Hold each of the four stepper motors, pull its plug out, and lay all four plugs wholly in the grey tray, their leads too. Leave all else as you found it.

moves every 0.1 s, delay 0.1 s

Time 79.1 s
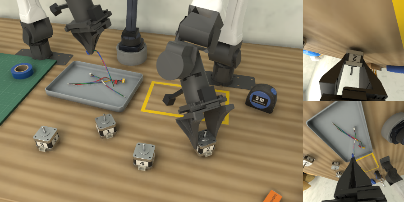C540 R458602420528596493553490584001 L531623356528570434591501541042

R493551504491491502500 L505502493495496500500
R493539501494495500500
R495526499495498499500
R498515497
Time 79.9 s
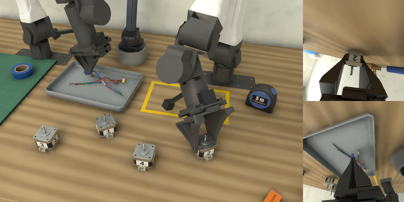C540 R452622425522597491544498590001 L530624355529568432591503542042

R500500498498499499500
hold
R500500500500500500500
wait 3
R500500500500500500540 L505502497498497499526
R500500500500500500540
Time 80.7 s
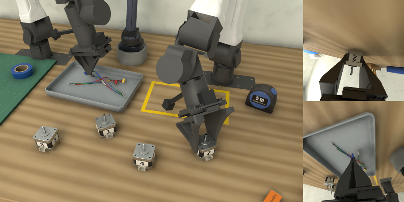C540 R453622425522597491544498590002 L530624355529568432591503542042

R500500500500500500538
hold
R500499500 L505502499
R498492500499499500500 L504495503
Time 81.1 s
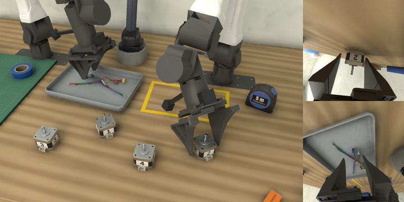C540 R453622425522597491544498590050 L530623354529567432591504542068

R496482500500499501500 L503484507501498498500
R494471501501499501500 L504471514502499497500
R493459502502498501500 L506457519503499497500
R494446499 L508441519502501498500
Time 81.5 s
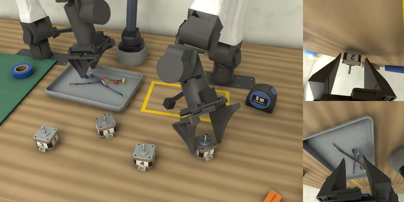C540 R451620425521598492544498590050 L531622357530568434590501543068

R492439498502498500500 L512434519502503498500
R491439496503498501500 L522436519503504498500
R491443493505498503500 L532443518504505498500
R492450491504498503500 L537454515503505499500
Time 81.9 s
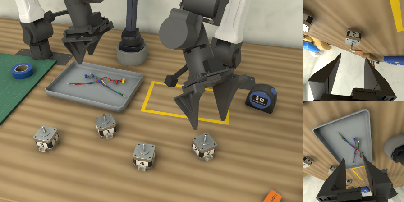C540 R452605422523597491544498590050 L532605359528567431591504541068

R495460491504498502500 L539464511502503500500
R496474493504499502500 L531475508502503500500
R497485497503499502500 L520484505501502500500
R497492499
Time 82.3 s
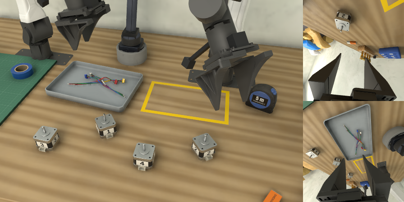C540 R452594419523597491544498590050 L543595361529567431591504542068

R499495500 L503492501
L500493501500502501500
L500493500
hold
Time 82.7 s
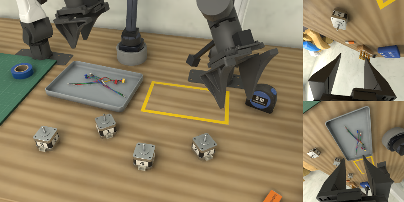C540 R451593419522597492544498590050 L545595362529567432591503541068

hold
hold
hold
hold
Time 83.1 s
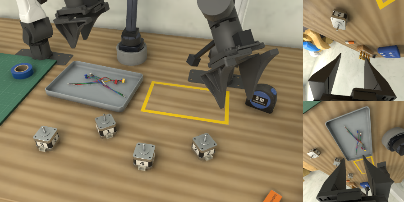C540 R451593419522597492544498590050 L545595362529567432591503541068

hold
hold
hold
hold
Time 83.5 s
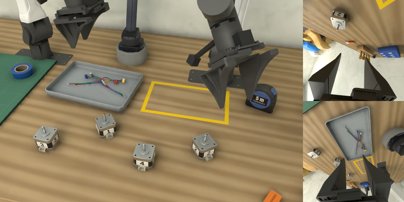C540 R451593419522597492544498590050 L545595362528567432591503541068

done
